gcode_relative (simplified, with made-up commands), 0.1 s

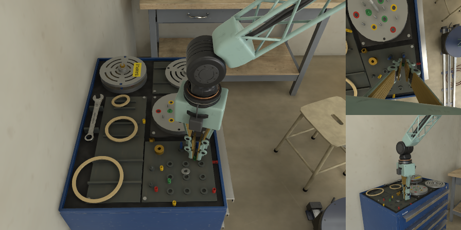R 912 -38 34, 0 0 -100, -96 30 0, 12. Camera 991 469 763, -1 -67 -74, -100 1 0

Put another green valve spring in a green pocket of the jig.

G91 G1 X0.0 Y0.0 Z0.0 A0.0 B0.0 C0.0 S0.0
